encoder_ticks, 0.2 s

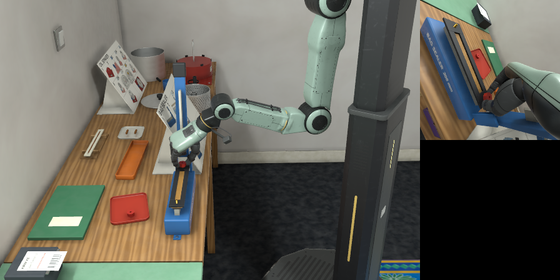R joints -50 -2 114 -13 -69 -16, 443 346 119, 34 -17 -93, 52 85 3, 8, tips 20 37 149, 21 75 150, 9 53 77, -14 50 69. Torso joints 719. Base. Camera -496 1414 941, 54 -71 -46, -81 -59 -4
1476,2022,3344,1896,1262,1871,8,20,37,149,21,75,150,9,53,77,-14,50,69,719,0,0,2048

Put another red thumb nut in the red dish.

1522,2010,3355,2010,1287,1724,0,22,56,143,24,54,143,9,53,77,-14,51,68,719,0,0,2048
